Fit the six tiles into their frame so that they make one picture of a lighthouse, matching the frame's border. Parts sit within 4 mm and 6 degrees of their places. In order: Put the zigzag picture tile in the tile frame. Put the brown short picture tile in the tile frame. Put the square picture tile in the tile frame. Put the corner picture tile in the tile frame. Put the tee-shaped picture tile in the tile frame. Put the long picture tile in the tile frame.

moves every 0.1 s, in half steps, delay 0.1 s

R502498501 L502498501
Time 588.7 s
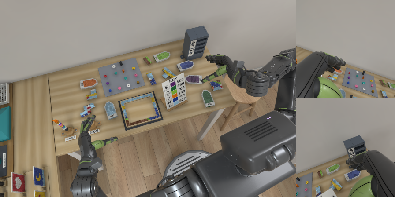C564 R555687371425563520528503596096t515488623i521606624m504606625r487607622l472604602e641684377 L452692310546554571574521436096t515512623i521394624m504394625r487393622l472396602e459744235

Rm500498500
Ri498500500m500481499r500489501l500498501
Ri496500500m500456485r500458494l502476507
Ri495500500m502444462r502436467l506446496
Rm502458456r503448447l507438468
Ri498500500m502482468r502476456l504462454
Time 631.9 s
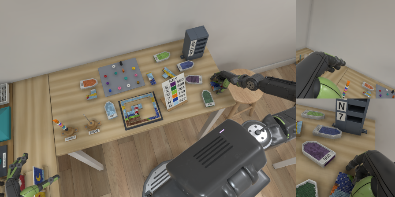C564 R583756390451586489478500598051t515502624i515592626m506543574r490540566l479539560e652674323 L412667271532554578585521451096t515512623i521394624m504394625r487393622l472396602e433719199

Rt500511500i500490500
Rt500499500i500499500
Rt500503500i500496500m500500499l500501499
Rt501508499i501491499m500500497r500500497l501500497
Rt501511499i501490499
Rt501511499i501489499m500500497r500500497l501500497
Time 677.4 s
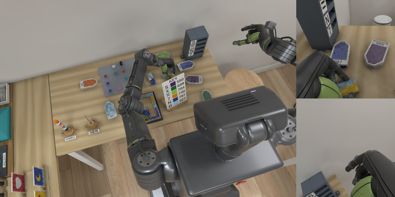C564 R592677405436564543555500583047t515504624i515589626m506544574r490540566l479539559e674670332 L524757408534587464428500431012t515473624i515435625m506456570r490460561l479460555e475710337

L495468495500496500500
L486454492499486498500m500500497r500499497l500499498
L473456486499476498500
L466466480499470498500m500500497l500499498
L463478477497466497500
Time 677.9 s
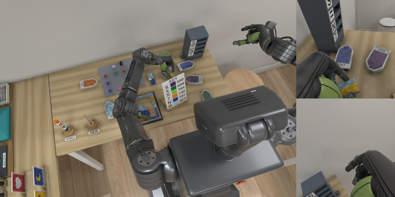C564 R592677405436564543555500583047t515504624i515589626m506544574r490540566l479539559e674670332 L522750407537586466433500426012t515473624i515435625m506456566r490459558l479460552e467711333

L460486473497466497500m500499498r499499499l500499499
L457492468499466498500
L451494458501466498500
L444494446501466498500r500498499
L441492436498466499500
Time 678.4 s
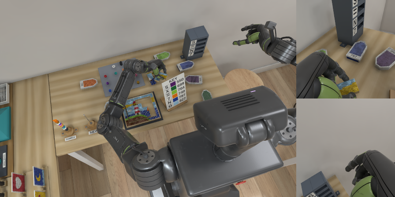C564 R592677405436564543555500583047t515504624i515589626m506544574r490540566l479539559e674670331 L511746400548585480463500407012t515473624i515435625m506455563r490458556l478458551e450717317

L442494431498466499500e437498412
L450494433499468502500
L461494438499468502500
L469496446499466502500
L474498451500466500500
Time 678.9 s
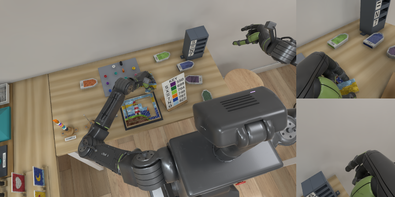C564 R592677404436564543555500583047t515504624i515589626m506544574r490540566l479539559e674670331 L496744383551586497494500400012t515473624i515435625m506455563r490457555l478458551e435718294

L479502455498468499500
L481508455498468501500
L485514465499472502500
L490520477500480500500
L495518488500488500500
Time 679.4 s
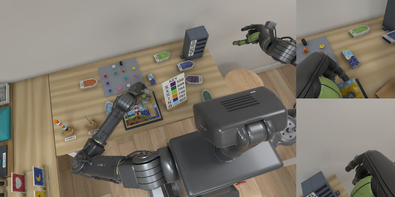C564 R592677404436564543555500583047t515504624i515589626m506544574r490540566l479539559e674670332 L491746372549587512524500403012t515473624i515435625m506455563r490457555l478458551e431718279

L499508496
L501500498
hold
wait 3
L500500500
hold
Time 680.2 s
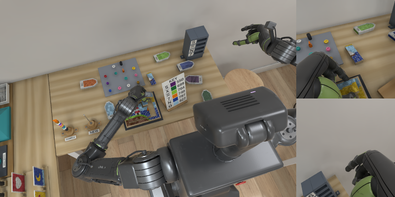C564 R592677404436564543555500583047t515504624i515589626m506544574r490540566l479539559e674670332 L490749371548587514529500404012t515473624i515435625m506455563r490457555l478458551e432720277

hold
hold
L498506499
L498514499499502502500
L499518498
L499514498
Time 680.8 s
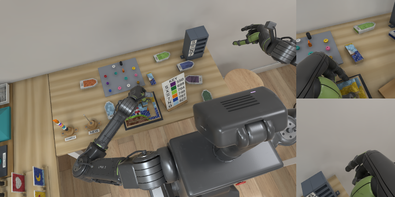C564 R592677404436564543555500583047t515504624i515589626m506544574r490540566l479539559e674670332 L490750371548587514528500404012t515473624i515435625m506455563r490457555l478458551e432720277

L501508498
L500504500
L497500497
L496500493
L496500493
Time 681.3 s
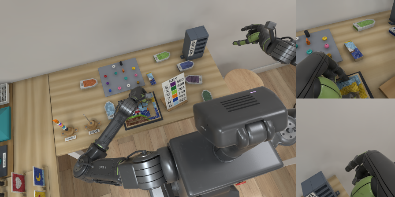C564 R592677404436564543555500583047t515504624i515589626m506544574r490540566l479539559e674670332 L490753371547587514528500404012t515473624i515435625m506455563r490457555l478458551e433721276

L496500493
hold
L499500498
L499504498
L499508498
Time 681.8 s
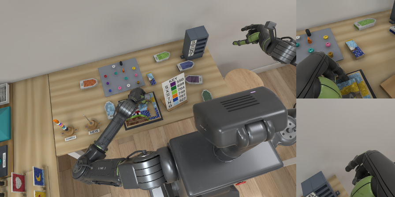C564 R592677404436564543555500583047t515504624i515589626m506544574r490540566l479539559e674670332 L489753370547587514528500404012t516473624i515435625m506455563r490457555l478458551e432720275

hold
L501506498
hold
hold
L501494498
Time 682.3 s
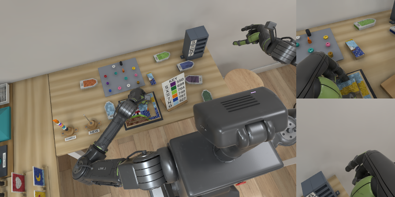C564 R592677404436564543555500583047t515504624i515589626m506544574r490540566l479539559e674670332 L489754370547587514528501404012t516473624i515435625m506455563r490457555l478458551e432720275

L501482498
L500482500
hold
hold
hold
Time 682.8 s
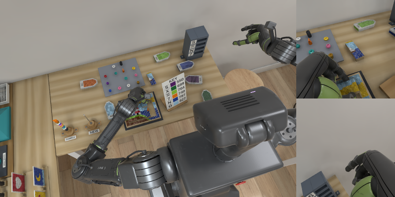C564 R592677404436564543555500583047t515504624i515589626m506544574r490540566l479539559e674670332 L489751370547587514528500404012t516473624i515435625m506455563r490457555l478458551e432720275

L501494502501500502500
L504490507501500504500
hold
L501500502
L498508499
L499512498
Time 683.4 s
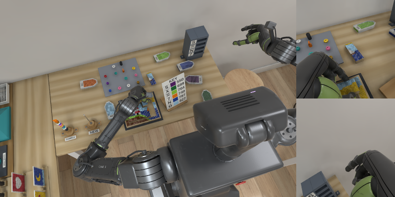C564 R592677405436564543555500583047t515504624i515589626m506544574r490540566l479539559e674670332 L490750371546588514528501404012t516473624i515435625m506455563r490457555l478458551e433720277

L499510498
Lt499491498
L499500498
L498498493
L496498491
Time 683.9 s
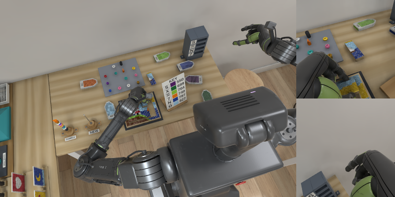C564 R592677404436564543555500583047t515504624i515589626m506544574r490540566l479539559e674670332 L490753371546588514528501404012t515473624i515435625m506455563r490457555l478458551e433721277

L496498493
L497500495
hold
L499504498
L498508499
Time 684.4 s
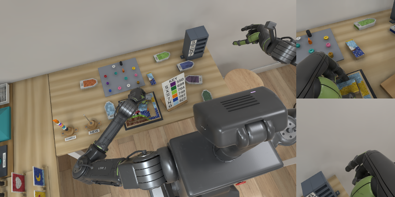C564 R592677404436564543555500583047t515504624i515589626m506544574r490540566l479539559e674670332 L489753370546588514528501404012t515473624i515435625m506455563r490457555l478458551e432720275

hold
L499504498
hold
hold
L501492498
L501480498
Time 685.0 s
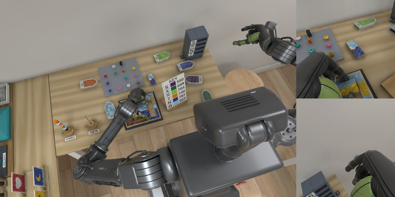C564 R592677404436564543555500583047t515504624i515589626m506544574r490540566l479539559e674670332 L489754370546588515528501404013t515473624i515436625m506455563r490457555l478458551e433721275

L498480499
Lt501490498
hold
hold
L503496503
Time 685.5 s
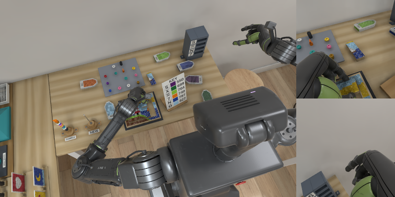C564 R592677404436564543555500583047t515504624i515589626m506544574r490540566l479539559e674670332 L489751370546588514528501404012t515473624i515435625m506455563r490457555l478458551e432720276

L508494508498500501500
L506496508
L501500502
L499508498
L499512498
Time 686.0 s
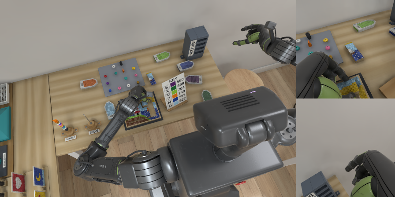C564 R592677405436564543555500583047t515504624i515589626m506544574r490540566l479539559e674670332 L490751371545588513528500404012t515473624i515435625m506455563r490457555l478458551e433721278

L501508498
L501504498
L499500498
L495498495
L496498493
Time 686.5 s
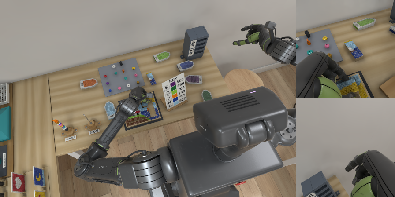C564 R592677404436564543555500583047t515504624i515589626m506544574r490540566l479539559e674670332 L490753371545588513528500404012t515473624i515435625m506455563r490457555l478458551e433721277

L496500491
hold
L499500498
L498504499
L500508500
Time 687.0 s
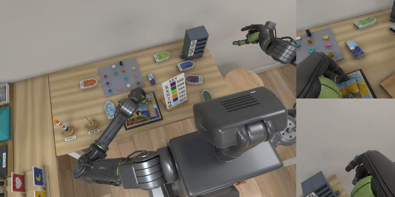C564 R592677404436564543555500583047t515504624i515589626m506544574r490540566l479539559e674670332 L489753370545588513528500404012t515473624i515435625m506455563r490457555l478458551e433721276

hold
L501504498
hold
hold
L501502498t501495499i501504499
L501500498t500499500i500500501
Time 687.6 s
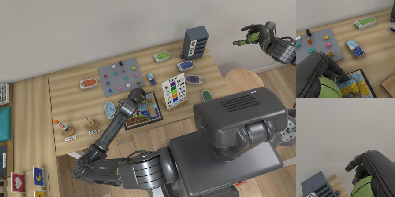C564 R592677404436564543555500583047t515504624i515589626m506544574r490540566l479539559e674670332 L489754370545588514528501404012t515473625i515436625m506455563r490457555l478458551e433721276

Lt500502500i500498500
L501500498t500504500i500496500
Lt500508500i500490500m500500502r500501502l500501501
Li500488500m500501506r500504503l501503503
L498494499t500504500i500488500r500501505l500501504
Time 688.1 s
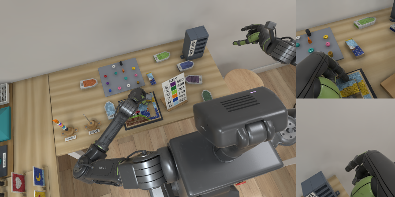C564 R592677404436564543555500583047t515504624i515589626m506544574r490540566l479539559e674670332 L489753370545588513528500404021t515479625i516431625m506455564r490457556l478459551e433721276

L498486499i499491500m500500506r500501504l500501503
L498474499i499498500m500500506r500500507l500499504
L497464497i500503500r500501505l501501505
L493462496i500504500m500500503r500500504
L493468496
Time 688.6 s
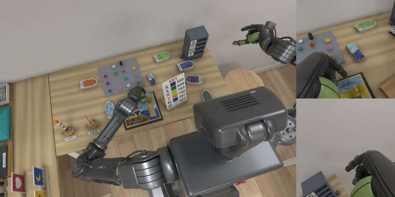C564 R592677404436564543555500583047t515504624i515589626m506544574r490540566l479539559e674670332 L489748370545588513528500404027t515482625i515423625m506456573r490460565l479461558e432719277

L494482498m500500501r500500501
Li500501500
hold
L501498498
L500496500t500506500i500494500
L503490513500498500500t500518500i500482500
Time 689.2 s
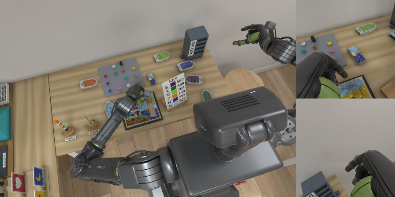C564 R592677404436564543555500583047t515504624i515589626m506544574r490540566l479539559e674670332 L488745370545588513528500404026t515482625i515425625m506456574r490460566l479461559e430717277

L504486530499496502500t500528499i500472499
L508490554499494504500t500524498i500477498e521512560
L513496574499494504500
L515496583498492506500
L515496583498492508500
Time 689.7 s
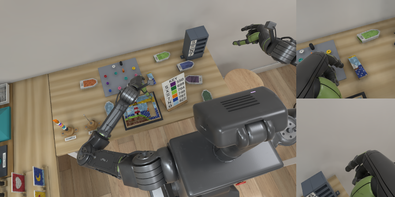C564 R592677404436564543555500583047t515504624i515589626m506544574r490540566l479539559e674669332 L490743383542589514532499405070t515511623i515396624m506456574r490460566l479461559e435720289

L517494583496492514500
L516496579496492515500
L511508553497494512500
L504520522
L499514504
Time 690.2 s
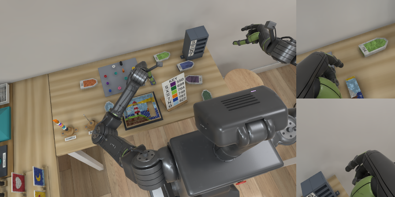C564 R592677405436564543555500583047t515504624i515589626m506544574r490540566l479539559e674669332 L493744402532594512538499408071t515512623i515395624m506456574r490460566l479461559e447721310

hold
hold
L499498498499500502500
hold
hold
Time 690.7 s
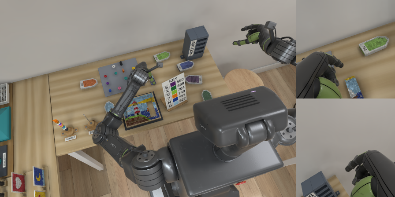C564 R592677405436564543555500583047t515504624i515589626m506544574r490540566l479539559e674669331 L493746402532594513538500408071t515512623i515395624m506456574r490460566l479461559e448721310

hold
L500516500
L504534501
L506544502
L502540501
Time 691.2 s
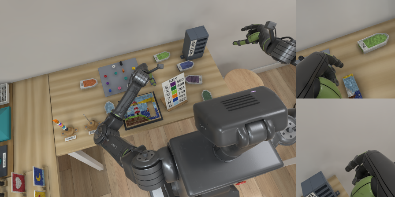C564 R592677405436564543555500583047t515504624i515589626m506544574r490540566l479539559e674669331 L494751403532594512538499407071t515512623i515395624m506456574r490460566l479461559e449723310

L501528498
L501514498
L499504498
L499500498e494496500
hold
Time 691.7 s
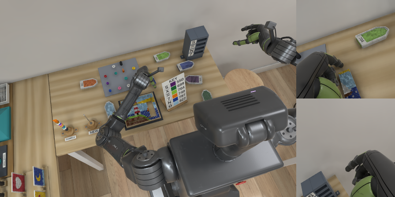C564 R592677405436564543555500583047t515504624i515589626m506544574r490540566l479539559e674669331 L494756403532594512538500407071t515512623i515395624m506456574r490460566l479461559e450725308

hold
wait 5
L499500498
L499502498
L499504498
L499504498
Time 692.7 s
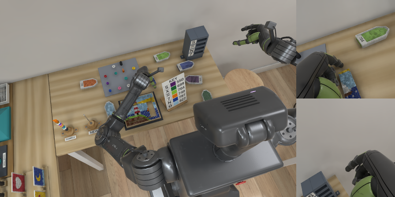C564 R592677405436564543555500583047t515504624i515589626m506544574r490540566l479539559e674670332 L494757403531594512538500408071t515512623i515395624m506456574r490460566l479461559e450725309

L499504498
L501504498
L500504500
L499504498
L499498498
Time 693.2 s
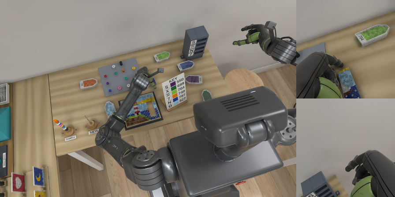C564 R592677405436564543555500583047t515504624i515589626m506544574r490540566l479539559e674670332 L494758403531594513538500408071t515512623i515395624m506456574r490460566l479461559e450725308

hold
hold
Li501500500
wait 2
L499492498i500501500
L499488498i500503501
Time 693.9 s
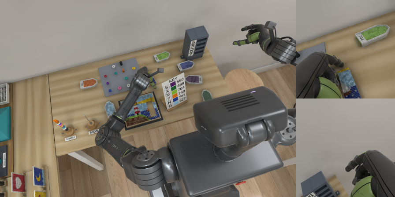C564 R592677405436564543555500583047t515504624i515589626m506544574r490540566l479539559e674670332 L494758403531594513538500408071t515512623i516395623m506456574r490460566l479461559e450725308

Li500502501
Li499499500
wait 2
Li500499500
hold
Lt500490502i500510502
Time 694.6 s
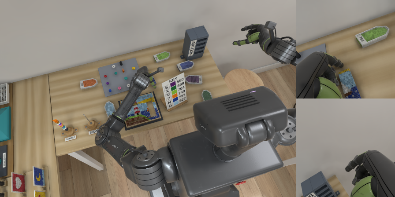C564 R592677405436564543555500583047t515504624i515589626m506544574r490540566l479539559e674670332 L494757403531594512538500407071t515512623i515395624m506456574r490460566l479461559e450725309

hold
Lt500490502i500509502m500500499r500500499l500500499
Lt500491500i500504500m499500500r499500500l500500501
Lt500493499r499500500l500500501
Lt500502500i500499500
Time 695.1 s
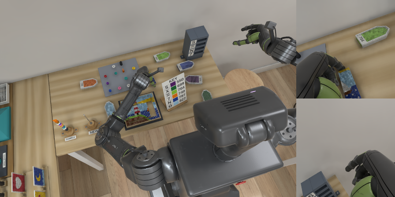C564 R592677405436564543555500583047t515504624i515589626m506544574r490540566l479539559e674670332 L494757403531594512538500408055t515501625i515405626m506456574r490460566l479461559e450725309

Lt500500501i500506501m501500499r501500499l500500499
Lt500495502i500511502m501500497r501500497l501500497
Lt500490501i500511501
Lt500489501i500508501m500500497r500500497l501499497
Lm500500497r500500497l501499497
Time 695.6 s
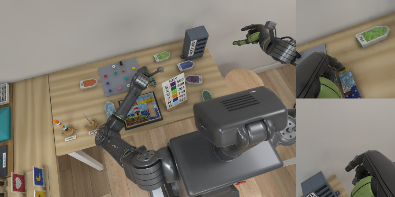C564 R592677405436564543555500583047t515504624i515589626m506544574r490540566l479539559e674670332 L494757403531594512538500408055t515502625i515407626m506456572r490460564l479461558e450725309

Lm500500497r500500497
Lm500500497r500500497l500500498
L499494498m500500497r500500497l500500498
L500476494
L500456485m500500497r500499497l500499498
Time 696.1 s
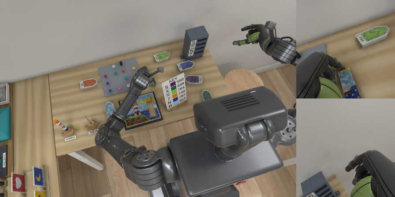C564 R592677405436564543555500583047t515504624i515589626m506544574r490540566l479539559e674670332 L494757403531594512538500407054t515500625i515407626m506456567r490460560l479460554e450725309

L499448456501504498500
L498454425500506500500
L499470402500506500500m500499498r499499499l500499499
L500486394500506500500
L501494390498508499500e458492426
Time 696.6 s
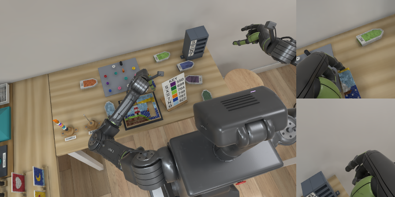C564 R592677405436564543555500583047t515504624i515589626m506544574r490540566l479539559e674670331 L494746389532594512535500406054t515500625i515407626m506456564r490459557l479459552e443723301

L500496392498508499500r500498499e458484425
L500500392498506499500e461482421
L500506399499506498500e466480420
L501518428
L502526463500504500500
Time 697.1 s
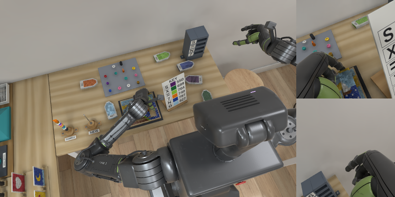C564 R592677405436564543555500583047t515504624i515589626m506544574r490540566l479539559e674670331 L495746361533594510530500405054t515500625i515407626m506455563r490457556l478458551e432719280

L502518486
L499506496
hold
hold
L500502500
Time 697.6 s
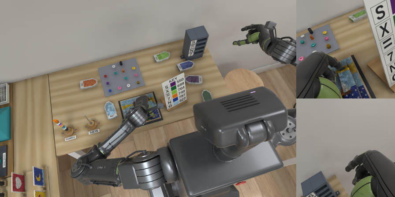C564 R592677404436564543555500583047t515504624i515589626m506544574r490540566l479539559e674670332 L495750356533594509528500404054t515500625i515407626m506455563r490457556l478458551e431719275

L502504501
L502506499500498500500
L501508498
L498506499
hold
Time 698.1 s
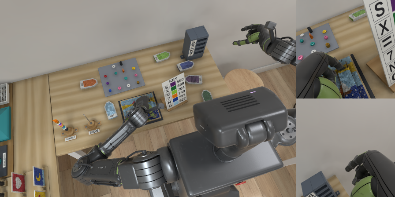C564 R592677404436564543555500583047t515504624i515589626m506544574r490540566l479539559e674670332 L495751356533594510529500404054t515500625i515407626m506455563r490457556l478458551e432720275

L496500501
L494500500
L493500502
L493500502
hold
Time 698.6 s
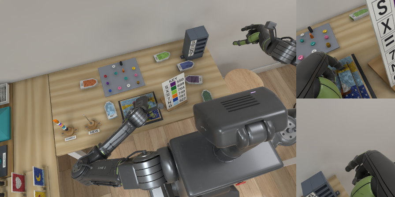C564 R592677404436564543555500583047t515504624i515589626m506544574r490540566l479539559e674670332 L494751356533594510529500404054t515500625i515407626m506455563r490457556l478458551e432720274

hold
hold
Lt500496500i500504500
Lt499500500i500501500
Lt500502500i500498500
Lt500504500i500496500
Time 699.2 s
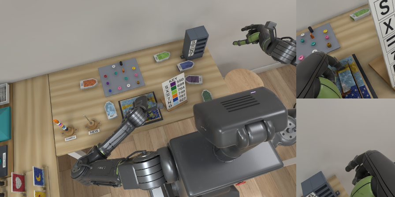C564 R592677404436564543555500583047t515504624i515589626m506544574r490540566l479539559e674670332 L494751357533594510529500404056t515502625i515406626m506455563r490457556l478458551e431719274

Li500496500
L500498500
L500498500
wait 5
L500496500
L498490499
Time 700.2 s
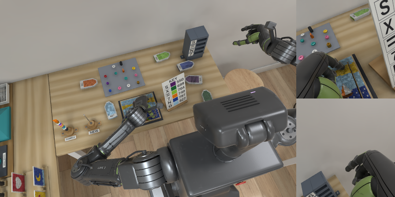C564 R592677404436564543555500583047t515504624i515589626m506544574r490540566l479539559e674670332 L494751357533594510529500404062t515505625i515402626m506455563r490457556l478458551e432719274

L499478498t500501500i500499500m500501503r500501502l500501501
L497468497t500502499i500497499m500501506r500504503l500502504
L497462497t500503499i500497499r500501505l500501503
L494462498i500497499m500500506r500501503l501501505
L494472498m500500506r500499505
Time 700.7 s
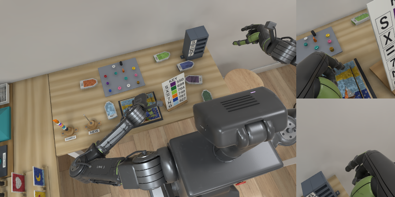C564 R592677404436564543555500583047t515504624i515589626m506544574r490540566l479539559e674670332 L494745357533594510529500404063t515507624i515401626m506456568r490460559l478460554e430718276

L497486497r500501505l500500503
Li500497499r500501505l500500502
Lt500501500r500500502l500500502
Lr500500501
L496490501
L491472502
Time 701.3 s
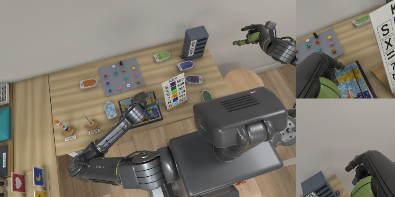C564 R592677404436564543555500583047t515504624i515589626m506544574r490540566l479539559e674670332 L493742356533594510529500404066t514509624i515400626m506456574r490460566l478460559e430716277

L475460508501500496500
L448458517502500494500
L425466515503500490500
L414476504504500486500
L413482485506500487500e465398414
